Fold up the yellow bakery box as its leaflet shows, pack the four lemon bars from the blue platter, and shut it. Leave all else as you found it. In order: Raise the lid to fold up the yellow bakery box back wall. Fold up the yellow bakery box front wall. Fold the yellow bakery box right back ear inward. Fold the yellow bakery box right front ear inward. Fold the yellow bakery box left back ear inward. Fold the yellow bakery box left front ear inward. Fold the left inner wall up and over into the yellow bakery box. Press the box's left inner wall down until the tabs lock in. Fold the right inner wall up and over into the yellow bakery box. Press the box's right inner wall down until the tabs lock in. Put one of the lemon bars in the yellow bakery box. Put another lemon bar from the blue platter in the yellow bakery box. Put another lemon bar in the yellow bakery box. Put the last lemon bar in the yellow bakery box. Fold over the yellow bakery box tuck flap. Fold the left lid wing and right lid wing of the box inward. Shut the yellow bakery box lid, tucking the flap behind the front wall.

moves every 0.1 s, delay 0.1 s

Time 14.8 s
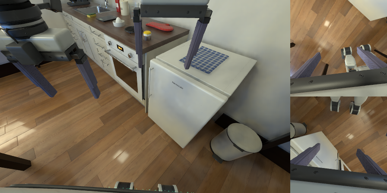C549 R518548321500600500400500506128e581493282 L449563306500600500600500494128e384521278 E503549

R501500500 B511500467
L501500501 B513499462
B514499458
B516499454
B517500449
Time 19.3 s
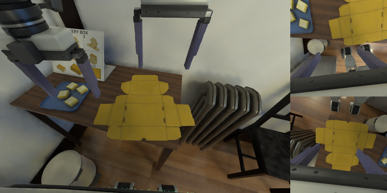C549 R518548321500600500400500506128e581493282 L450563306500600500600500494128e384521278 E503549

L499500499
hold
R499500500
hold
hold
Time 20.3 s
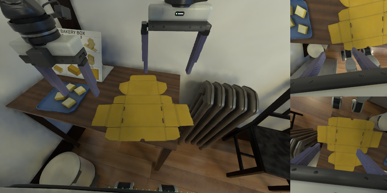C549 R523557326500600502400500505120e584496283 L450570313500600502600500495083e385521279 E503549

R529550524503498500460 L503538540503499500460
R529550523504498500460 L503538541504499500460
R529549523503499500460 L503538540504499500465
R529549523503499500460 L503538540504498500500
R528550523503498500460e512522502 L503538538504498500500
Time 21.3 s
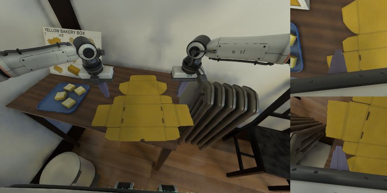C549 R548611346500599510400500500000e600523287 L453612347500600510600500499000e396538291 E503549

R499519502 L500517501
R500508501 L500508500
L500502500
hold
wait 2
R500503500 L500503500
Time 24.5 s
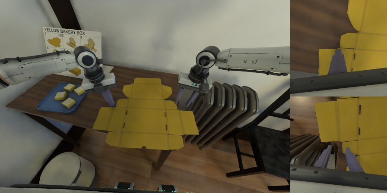C549 R551614337489599500407490535058e607526283 L461614334516599496596485524000e394541290 E503549

R489492515483539518521 L513492476478462477500
R489493515483540519500 L513492476478461477500
R489492515484540519515 L513492476478461478500
R489492515484539518500 L513492476478462478500
R488493516485538518507 L514493476478463477500
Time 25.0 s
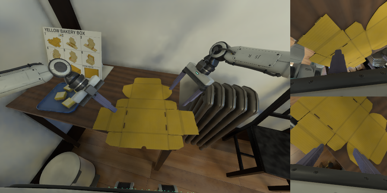C549 R546610345451587493462486592104e609534283 L468610321562578488544479587000e380547275 E503549

R486497520488535518500 L516498477481467477500
R484501523491530517509e506514495 L520503478485473479500
R481506528495523515500 L525510480492481482500
R479510531498519513500 L526516483498487484500e499512490
R477512531500516513500 L521515488500492489500e502514496
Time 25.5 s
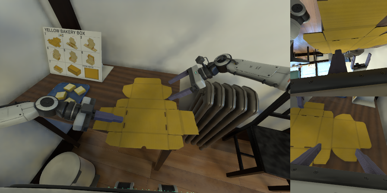C549 R537610358428568513519501598120e611543281 L479611309588547508491499600000e370551255 E503549

R479512530501514512500 L513511493500496493500e502513498
R484509522502511509500 L507505496
R490505514501507505500
R495502507501504502500
hold
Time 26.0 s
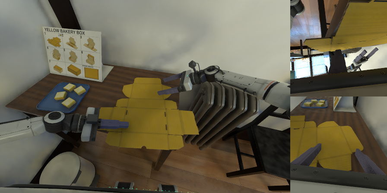C549 R529614370422555530539505592120e606553283 L484615306591539513485500599000e371555254 E503549

hold
hold
R500501499 L500502500
R501503499500499500500 L501505500
R502505499 L501510500e502510498
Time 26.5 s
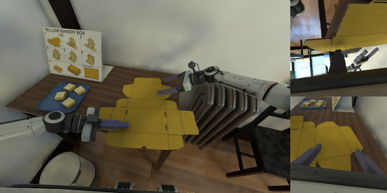C549 R529615370422555530539505592120e606554283 L484616306591539513485500599000e371556254 E503549

R502506499500499501500 L502514500501500500500
R502506500 L502515499
R502504500 L502514500e504513498
L500517499
L497519499
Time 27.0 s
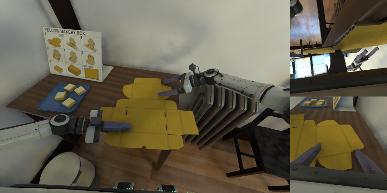C549 R530617370421554529538505592120e605556283 L486620307592536514486499599000e372562254 E503549

L496520499
hold
L495520499
hold
hold
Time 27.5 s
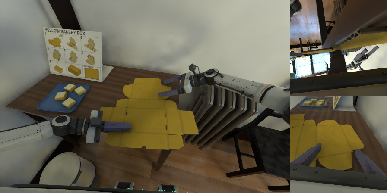C549 R530617370421554529538505592120e605556283 L486620307593534514486498599000e373564253 E503549

hold
R499502502
hold
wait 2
R500504501
R500507501
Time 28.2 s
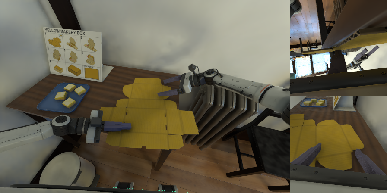C549 R529618370421554529538505592120e605556283 L486620307593534514486498599000e373564253 E503549

R500508500500500499500
R500507500
R499505499
R499504498
R498504494
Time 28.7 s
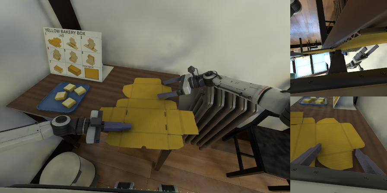C549 R529620370422554530538503592120e605557283 L486620307593534514486498599000e373564253 E503549

R496503491
R496503492
R497503494
hold
hold
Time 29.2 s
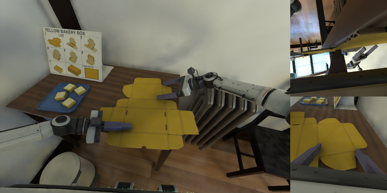C549 R529620367422554531539503592121e607557282 L486620307593534514486499599000e373564253 E503549

R498501497
R498498497499499501500
R498493497500499502500
R498489496500499503500
R498487496500499504500
R497486496501498504500
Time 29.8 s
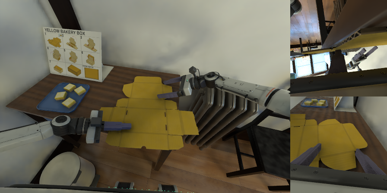C549 R529617367421552532539503592121e609556280 L486620307593534514486499599000e373564253 E503549

R497484494501498504500
R498481493501498505500
R498478491502497506500
R498476488503496506500
R499475484504495506500
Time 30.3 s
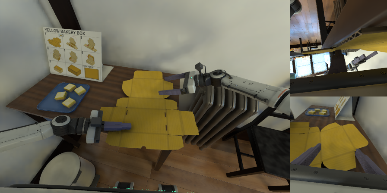C549 R529607365417545532537502593121e613556277 L486620307593534514486499599000e373564253 E503549

R499475482505495506500e514497487
R500477482507496505500
R501479484507496504500
R501486487505497503500
R500492492504498502500
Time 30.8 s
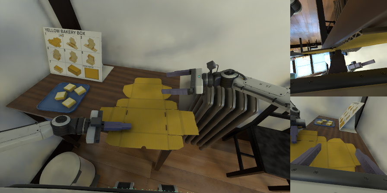C549 R529593355410533530530493595120e622554268 L486619307593534514486499599000e373564253 E503549

hold
R500500500
R500501501
hold
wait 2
R499502502
